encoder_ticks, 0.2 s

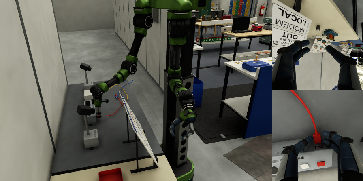R joints -20 23 59 -30 -102 -53, 557 -104 52, 6 6 -100, 30 95 7, 23, tips 0 -21 145, 12 20 145, -12 20 146. L joints 63 -18 119 -7 -37 -106, 347 589 230, 76 31 -57, -37 93 0, 44, tips 0 31 145, 12 -30 146, -12 -30 147. Torso joints 816. Base. Camera 928 1266 899, -41 -81 -42, -88 47 -3
1826,2305,2722,1708,886,1441,23,0,-21,145,12,20,145,-12,20,146,2760,1842,3403,1964,1625,841,44,0,31,145,12,-30,146,-12,-30,147,816,0,0,2048

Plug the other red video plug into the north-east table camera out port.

1821,2286,2780,1701,854,1428,25,0,-22,145,12,21,146,-12,21,147,2760,1842,3403,1964,1625,841,44,0,31,145,12,-30,146,-12,-30,147,816,0,0,2048
